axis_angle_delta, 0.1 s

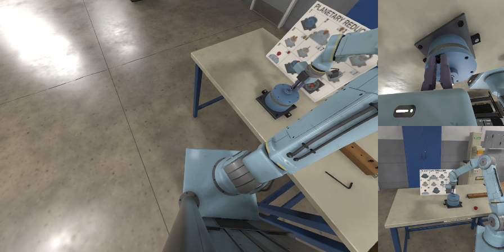R 461 -305 961, 0 0 -100, -97 -25 0, 9. Camera 1 188 1428, 43 3 -90, 6 -100 0

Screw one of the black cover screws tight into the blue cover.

position: 0.0 0.0 -0.2; rotation: 0.01 0.01 -1.00 3.0; gripper: 0.0
